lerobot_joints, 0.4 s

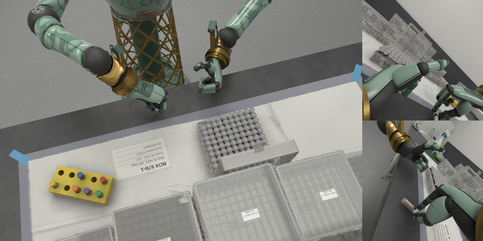R joints 102 23 90 61 -67 -60 -25, 517 -46 23, 6 6 -100, 50 86 8, 2, tips 13 27 105, 13 46 106, 5 37 55. L joints 98 46 64 106 -43 29 46, 510 36 57, 26 -97 0, -97 -26 0, 0, tips 80 -32 75, 19 -38 45, 5 -36 42. Torso joints 573. Camera 891 -72 705, -43 10 -90, 26 97 -2
{"right_j1.pos": 102.5, "right_j2.pos": 23.4, "right_j3.pos": 89.7, "right_j4.pos": 60.7, "right_j5.pos": -67.3, "right_j6.pos": -60.4, "right_j7.pos": -25.0, "right_grip.pos": 3, "right_thumb_x.pos": 12.7, "right_thumb_y.pos": 26.5, "right_thumb_z.pos": 104.7, "right_index_x.pos": 13.4, "right_index_y.pos": 46.3, "right_index_z.pos": 106.2, "right_middle_x.pos": 5.3, "right_middle_y.pos": 36.7, "right_middle_z.pos": 54.9, "left_j1.pos": 97.9, "left_j2.pos": 46.3, "left_j3.pos": 64.5, "left_j4.pos": 106.2, "left_j5.pos": -42.9, "left_j6.pos": 28.9, "left_j7.pos": 46.3, "left_grip.pos": 0, "left_thumb_x.pos": 80.1, "left_thumb_y.pos": -32.1, "left_thumb_z.pos": 75.0, "left_index_x.pos": 18.8, "left_index_y.pos": -37.7, "left_index_z.pos": 44.5, "left_middle_x.pos": 4.6, "left_middle_y.pos": -36.4, "left_middle_z.pos": 41.6, "t1.pos": 572.5}

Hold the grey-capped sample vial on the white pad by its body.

{"right_j1.pos": 103.5, "right_j2.pos": 20.7, "right_j3.pos": 90.4, "right_j4.pos": 54.7, "right_j5.pos": -64.6, "right_j6.pos": -64.8, "right_j7.pos": -25.8, "right_grip.pos": 0, "right_thumb_x.pos": 13.7, "right_thumb_y.pos": 34.5, "right_thumb_z.pos": 102.7, "right_index_x.pos": 14.4, "right_index_y.pos": 39.0, "right_index_z.pos": 103.3, "right_middle_x.pos": 5.2, "right_middle_y.pos": 36.7, "right_middle_z.pos": 54.8, "left_j1.pos": 97.9, "left_j2.pos": 46.3, "left_j3.pos": 64.5, "left_j4.pos": 106.2, "left_j5.pos": -42.9, "left_j6.pos": 28.9, "left_j7.pos": 46.3, "left_grip.pos": 0, "left_thumb_x.pos": 79.3, "left_thumb_y.pos": -29.3, "left_thumb_z.pos": 76.2, "left_index_x.pos": 18.9, "left_index_y.pos": -38.4, "left_index_z.pos": 44.1, "left_middle_x.pos": 4.6, "left_middle_y.pos": -37.2, "left_middle_z.pos": 41.2, "t1.pos": 572.5}
